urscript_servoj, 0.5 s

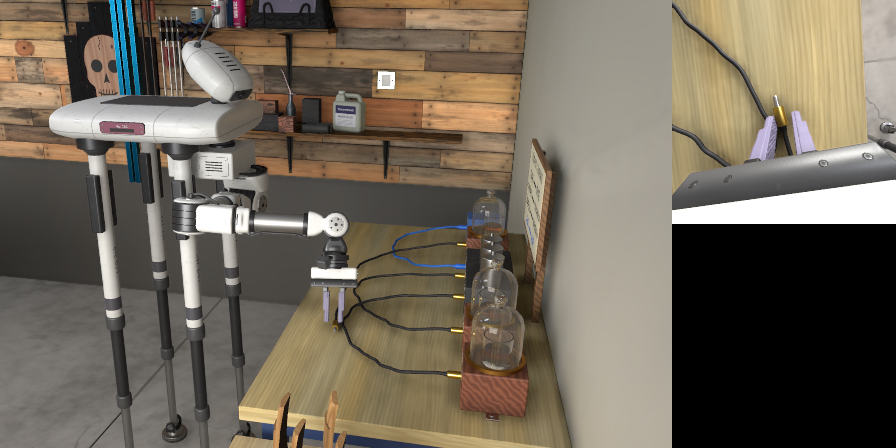R joints 98 101 -89 111 -101 88 97, 596 -392 25, 6 -37 -93, -99 -12 -2, 22. Torso joints 543. Base. Camera 882 -1732 728, -19 93 -32, 98 21 1
servoj([1.7172, 1.7674, -1.5524, 1.9404, -1.7637, 1.5406, 1.6852])
rq_move(203)
set_torso([0.543])
set_base([0.000, 0.000, 0.0000])

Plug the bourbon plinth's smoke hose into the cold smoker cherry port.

servoj([1.7170, 1.7549, -1.5719, 1.9413, -1.7802, 1.5288, 1.6887])
rq_move(255)
set_base([0.000, 0.000, -0.0002])
